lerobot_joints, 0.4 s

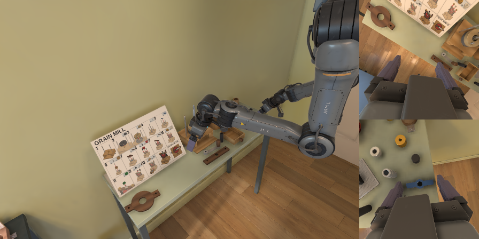R joints -21 -2 19 77 -5 -22 4, 320 -380 20, 53 -17 -83, -31 -95 0, 92. L joints -10 -1 4 112 -2 -83 2, 436 270 250, 32 2 -95, 6 -100 0, 94. Torso joints 704. Base. Camera 52 892 908, 48 -65 -59, -84 -53 -9
{"right_j1.pos": -21.2, "right_j2.pos": -2.3, "right_j3.pos": 18.9, "right_j4.pos": 77.0, "right_j5.pos": -4.6, "right_j6.pos": -22.0, "right_j7.pos": 3.8, "right_grip.pos": 97, "left_j1.pos": -10.3, "left_j2.pos": -0.8, "left_j3.pos": 4.1, "left_j4.pos": 111.6, "left_j5.pos": -2.1, "left_j6.pos": -82.7, "left_j7.pos": 1.6, "left_grip.pos": 100, "t1.pos": 704.2, "forward.pos": 0.0, "left.pos": 0.0, "turn_left.pos": 0.0}

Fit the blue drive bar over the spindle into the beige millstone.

{"right_j1.pos": -21.2, "right_j2.pos": -2.3, "right_j3.pos": 18.9, "right_j4.pos": 77.0, "right_j5.pos": -4.5, "right_j6.pos": -22.0, "right_j7.pos": 3.8, "right_grip.pos": 64, "left_j1.pos": -10.3, "left_j2.pos": -0.9, "left_j3.pos": 4.1, "left_j4.pos": 111.6, "left_j5.pos": -2.1, "left_j6.pos": -82.7, "left_j7.pos": 1.6, "left_grip.pos": 100, "t1.pos": 704.1, "forward.pos": 0.0, "left.pos": 0.0, "turn_left.pos": 0.0}
